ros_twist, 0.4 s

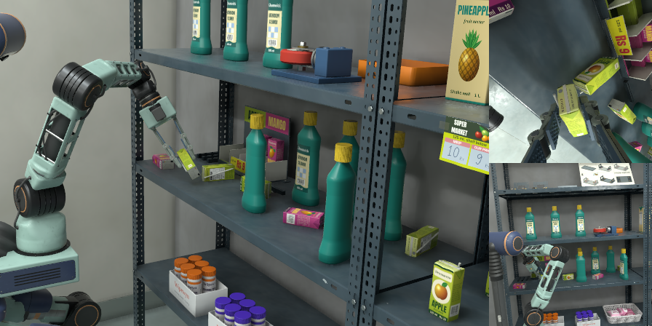R 448 -28 75, 38 -38 -84, 83 -26 49, 32. Base. Camera -351 -1632 532, 52 82 -25, 85 -53 3

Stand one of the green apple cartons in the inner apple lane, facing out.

twist: {linear: {x: 0.021, y: 0.071, z: 0.024}, angular: {x: 0.47, y: -0.37, z: -0.41}}
gripper: {position: 0.030}
cmd_vel: {linear: {x: 0.000, y: 0.000}, angular: {z: 0.000}}
